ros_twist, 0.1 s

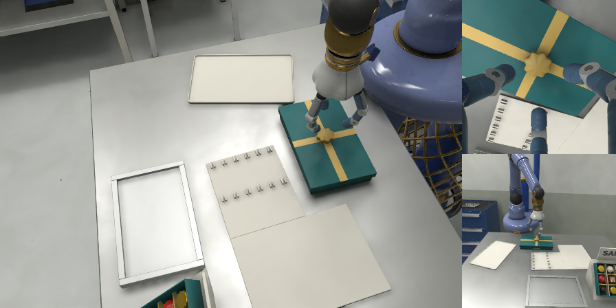R 357 221 1005, 1 1 -100, -3 100 1, 54, tips 0 -35 147, 30 17 148, -30 18 147. Camera 581 743 1657, -2 -58 -82, -99 12 -6

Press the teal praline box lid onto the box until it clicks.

twist: {linear: {x: -0.036, y: -0.025, z: 0.159}, angular: {x: 0.00, y: 0.00, z: 0.00}}
gripper: {position: 0.049}
thumb: {thumb_x: 0.000, thumb_y: 0.000, thumb_z: 0.000}
index: {index_x: 0.000, index_y: 0.000, index_z: 0.000}
middle: {middle_x: 0.000, middle_y: 0.000, middle_z: 0.000}
